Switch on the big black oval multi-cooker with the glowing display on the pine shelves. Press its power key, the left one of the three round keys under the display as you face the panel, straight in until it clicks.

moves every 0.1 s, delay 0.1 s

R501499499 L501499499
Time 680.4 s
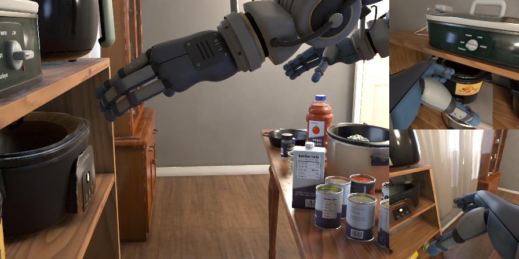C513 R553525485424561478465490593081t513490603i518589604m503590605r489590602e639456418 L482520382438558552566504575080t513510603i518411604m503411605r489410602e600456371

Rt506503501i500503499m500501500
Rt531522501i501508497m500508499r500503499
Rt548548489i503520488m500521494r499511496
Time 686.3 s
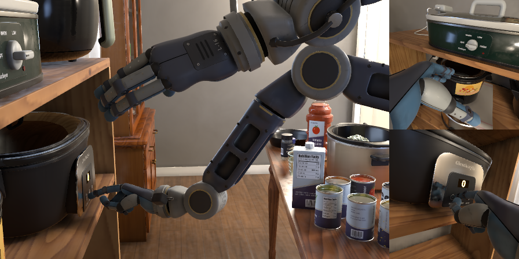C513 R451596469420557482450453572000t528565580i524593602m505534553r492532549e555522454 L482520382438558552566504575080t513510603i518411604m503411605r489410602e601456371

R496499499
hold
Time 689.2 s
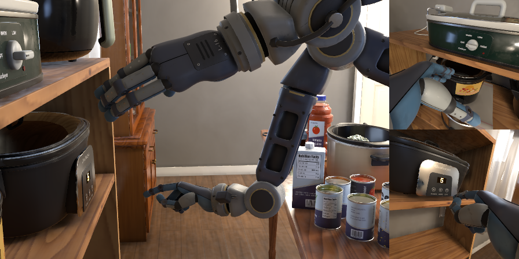C513 R480595469420557482450453572000t528565580i525592602m505534553r492532549e563509461 L482520381438558552566504575080t513510603i518411604m503411605r489410602e601456371

done
